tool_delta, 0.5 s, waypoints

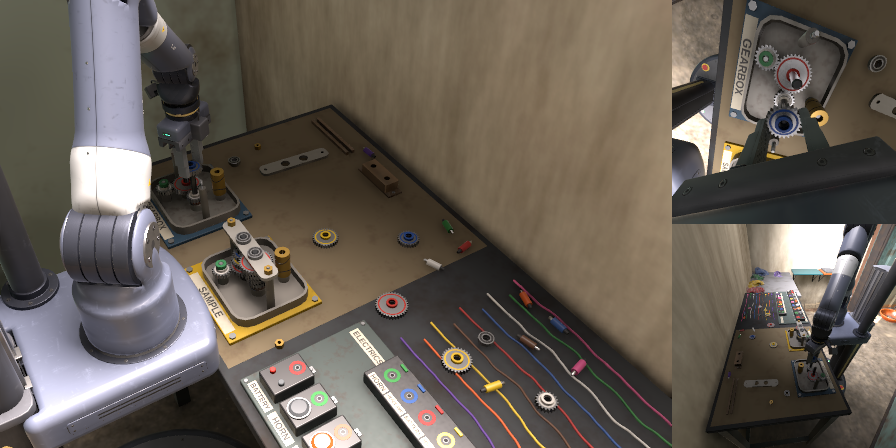R -280 818 1091, 0 100 0, 39 0 92, 39. Base. Camera 939, 1 67 75, 100 -1 0

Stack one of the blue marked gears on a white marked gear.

R499500546500500500491 B500500500
